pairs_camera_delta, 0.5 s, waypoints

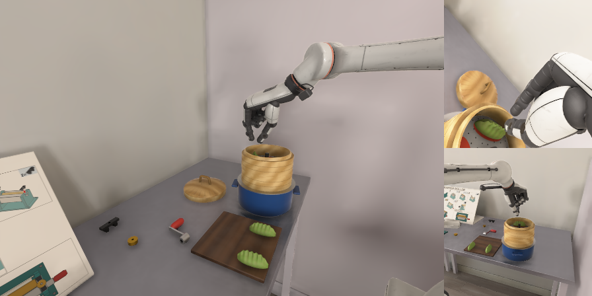R 117 -38 698, -5 82 58, -90 -29 33, 0, tips 22 52 177, 22 81 179, 9 62 106, -14 58 94, -30 56 84. Base. Camera 428, 0 -96 -29

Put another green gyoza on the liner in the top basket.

position x=-10 y=+59 z=-106 rotation rx=-6.7 ry=+24.1 rz=+20.8 thumb thumb_x=+0 thumb_y=+0 thumb_z=+0 index index_x=+0 index_y=+0 index_z=+0 middle middle_x=+0 middle_y=+0 middle_z=+0 ring ring_x=+0 ring_y=+0 ring_z=+0 little little_x=+0 little_y=+0 little_z=-1 | base forward=+0 left=+0 turn_left=+0.0
